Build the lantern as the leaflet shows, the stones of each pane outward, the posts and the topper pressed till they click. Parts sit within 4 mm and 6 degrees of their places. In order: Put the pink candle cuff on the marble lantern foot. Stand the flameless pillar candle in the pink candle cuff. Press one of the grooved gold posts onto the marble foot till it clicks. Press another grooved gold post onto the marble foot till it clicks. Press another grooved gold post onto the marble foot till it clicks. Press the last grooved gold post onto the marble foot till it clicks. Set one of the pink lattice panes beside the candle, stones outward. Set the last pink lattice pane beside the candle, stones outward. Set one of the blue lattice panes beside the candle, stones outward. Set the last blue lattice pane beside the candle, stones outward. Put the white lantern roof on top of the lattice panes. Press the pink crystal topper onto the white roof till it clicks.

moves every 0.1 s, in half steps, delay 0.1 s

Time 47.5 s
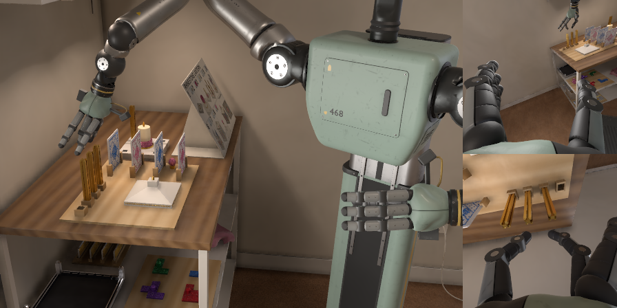C524 R402629564464593500484494402027t500477645i523602629m500521646r477602629e478527608 L557604435406517530534535587126t500576645i523426647m500426647r477426647e687621446

R500522488498494501500
R501516497
R503506501
R503500501501498502500
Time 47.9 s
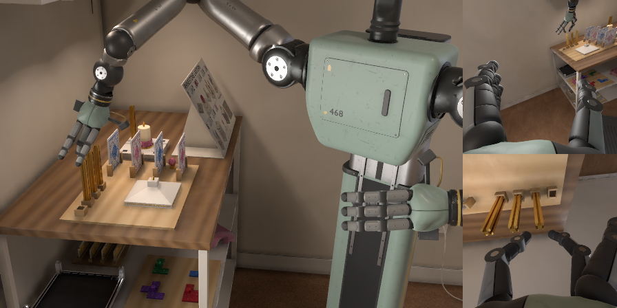C524 R402634559464593497490493401027t500477645i523602629m500521646r477602629e475530606 L556604435406517530534535587126t500576645i523426647m500426647r477426647e687621446

hold
R503498501500500500500
hold
R503500501
